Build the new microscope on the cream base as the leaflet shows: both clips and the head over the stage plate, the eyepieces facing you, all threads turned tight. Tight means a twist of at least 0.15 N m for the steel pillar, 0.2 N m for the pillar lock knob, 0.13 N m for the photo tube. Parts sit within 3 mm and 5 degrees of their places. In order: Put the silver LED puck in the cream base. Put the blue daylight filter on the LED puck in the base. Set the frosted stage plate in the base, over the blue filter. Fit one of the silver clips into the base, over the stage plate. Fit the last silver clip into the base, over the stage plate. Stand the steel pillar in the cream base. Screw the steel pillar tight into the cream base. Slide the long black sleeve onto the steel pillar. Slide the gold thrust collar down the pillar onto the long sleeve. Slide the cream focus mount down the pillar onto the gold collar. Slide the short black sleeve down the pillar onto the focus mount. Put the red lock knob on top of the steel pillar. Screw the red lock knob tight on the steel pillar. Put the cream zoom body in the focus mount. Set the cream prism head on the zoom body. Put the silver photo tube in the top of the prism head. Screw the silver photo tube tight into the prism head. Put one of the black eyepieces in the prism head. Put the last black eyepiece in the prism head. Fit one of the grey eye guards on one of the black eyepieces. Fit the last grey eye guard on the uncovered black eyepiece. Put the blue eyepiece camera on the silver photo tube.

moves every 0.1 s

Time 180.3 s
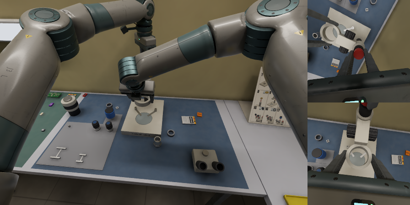C542 R487608373504585553600500491080e562519326 L490587404500600500452500588033e438525335

L500499498501544500500
L500499498500562500500
L500499498500567500500e505507503
L500499498500568500490
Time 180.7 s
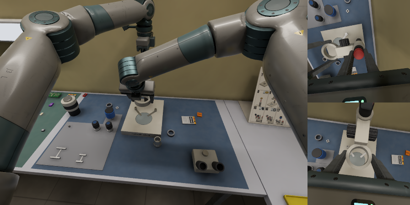C542 R487608373504585553600500491080e562519326 L490587404500600500521500598033e438527336

L500499498500568500500
L500499498500569500500e505508503
L500499498500569500500
L500499498500569500500
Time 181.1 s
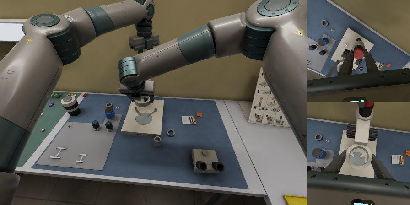C542 R487608373504585553600500491080e562519326 L490587404500600500586500550033e438528336

L500499498500568500500e505506502
L500499498500568500500
L500499498500568500500
L500499498500569500500e505505502
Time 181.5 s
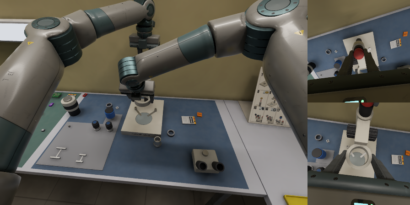C542 R487608373504585553600500491080e562519326 L490587404500600500596500470033e438530337

L500499498500569500500
L500499498500568500500
L500499498500568500500
L500499498500568500500e503506501
